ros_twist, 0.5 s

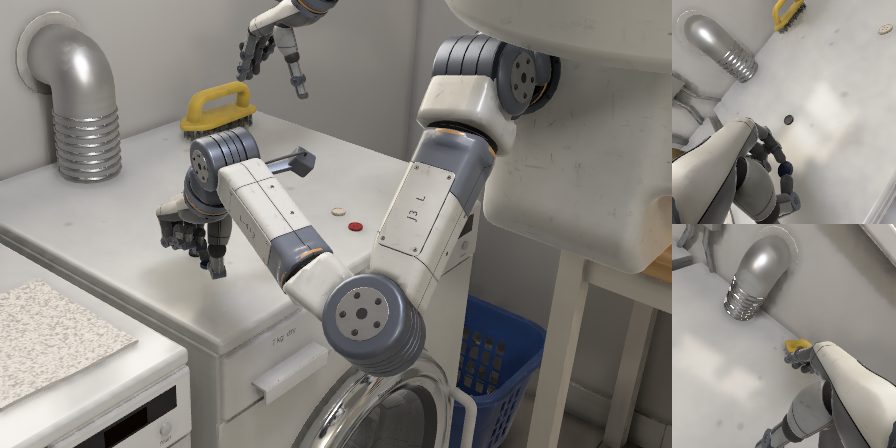R 523 -16 1026, 0 0 -100, 100 0 0, 96, tips 15 -12 123, 21 106 124, 4 106 125, -13 107 122, -28 104 102. L 370 272 886, 1 1 -100, -92 40 0, 9, tips 18 -28 106, 18 -60 108, 6 -44 64, -10 -42 57, -22 -41 52. Camera -364 964 1472, 54 -70 -46, -78 -63 4

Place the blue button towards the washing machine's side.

right_twist: {linear: {x: 0.000, y: 0.000, z: 0.000}, angular: {x: 0.00, y: 0.00, z: 0.00}}
right_gripper: {position: 0.096}
right_thumb: {thumb_x: 0.000, thumb_y: 0.000, thumb_z: 0.000}
right_index: {index_x: 0.000, index_y: 0.000, index_z: 0.000}
right_middle: {middle_x: 0.000, middle_y: 0.000, middle_z: 0.000}
right_ring: {ring_x: 0.000, ring_y: 0.000, ring_z: 0.000}
right_little: {little_x: 0.000, little_y: 0.000, little_z: 0.000}
left_twist: {linear: {x: 0.146, y: 0.029, z: -0.035}, angular: {x: 0.00, y: 0.00, z: 0.32}}
left_gripper: {position: 0.005}
left_thumb: {thumb_x: 0.000, thumb_y: 0.000, thumb_z: 0.000}
left_index: {index_x: 0.000, index_y: 0.000, index_z: 0.000}
left_middle: {middle_x: 0.000, middle_y: 0.000, middle_z: 0.000}
left_ring: {ring_x: 0.000, ring_y: 0.000, ring_z: 0.000}
left_little: {little_x: 0.000, little_y: 0.000, little_z: 0.000}
